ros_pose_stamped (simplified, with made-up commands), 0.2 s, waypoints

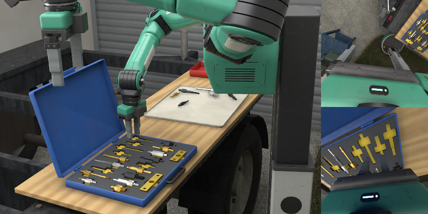R 430 -158 82, 1 -1 -100, -51 -86 0, 30. L 389 559 550, 0 0 -100, 0 -100 0, 110. Base. Camera 64 1437 827, 15 -92 -37, -99 -15 -4
right_pose: {position: {x: 0.4297, y: -0.1583, z: 0.0815}, orientation: {x: 0.964, y: -0.264, z: 0.004, w: 0.002}}
right_gripper: {position: 0.0298}
left_pose: {position: {x: 0.3888, y: 0.5594, z: 0.5503}, orientation: {x: 1.000, y: 0.000, z: -0.001, w: 0.001}}
left_gripper: {position: 0.1100}
base: {forward: 0.0000, left: 0.0000, turn_left: 0.000}

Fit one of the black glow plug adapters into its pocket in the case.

right_pose: {position: {x: 0.4033, y: -0.2048, z: 0.0815}, orientation: {x: 0.958, y: -0.285, z: 0.006, w: 0.004}}
left_pose: {position: {x: 0.3890, y: 0.5598, z: 0.5500}, orientation: {x: 1.000, y: 0.000, z: 0.000, w: 0.000}}
base: {forward: 0.0000, left: -0.0001, turn_left: 0.000}
